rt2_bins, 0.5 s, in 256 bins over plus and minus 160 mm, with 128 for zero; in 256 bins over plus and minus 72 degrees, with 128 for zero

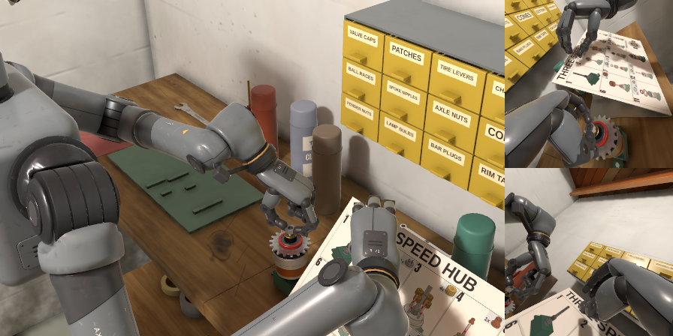R 472 -359 1131, 62 55 -56, 40 39 83, 12, tips 17 32 124, 25 61 124, 6 61 124, -14 61 121. L 454 -197 1036, 1 -1 -100, -56 83 -1, 5, tips 18 -30 108, 25 -59 109, 6 -45 65, -13 -42 58. Base. Camera -139 -918 1780, 48 68 -54, 80 -60 -5

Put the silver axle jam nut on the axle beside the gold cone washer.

0 128 128 128 128 128 128 222 128 128 128 128 128 128 128 128 128 128 128 128 128 128 127 128 128 128 255 127 128 127 128 128 128 128 128 128 128 128 128 128 128 128
